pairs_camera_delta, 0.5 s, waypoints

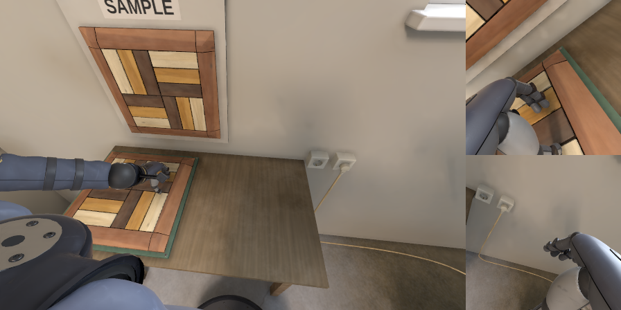R 463 128 248, 0 68 73, 41 -67 62, 96, tips 15 -12 123, 21 106 124, 4 106 125, -13 107 122, -28 104 102. L -268 107 720, 4 66 75, -10 75 -66, 53, tips 15 -12 124, 24 -80 125, 7 -81 125, -10 -40 61, -22 -39 56. Base. Head 24 47. Camera 655, 0 -68 -73

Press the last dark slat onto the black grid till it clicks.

R: position x=+0 y=+0 z=+0 | L: position x=-40 y=-20 z=+27 rotation rx=+6.0 ry=-1.0 rz=+0.9 grip=-1 thumb thumb_x=+0 thumb_y=-1 thumb_z=+0 middle middle_x=+0 middle_y=+0 middle_z=+0 ring ring_x=+0 ring_y=+1 ring_z=+4 little little_x=+0 little_y=+0 little_z=+4 | base forward=+0 left=+0 turn_left=+0.0
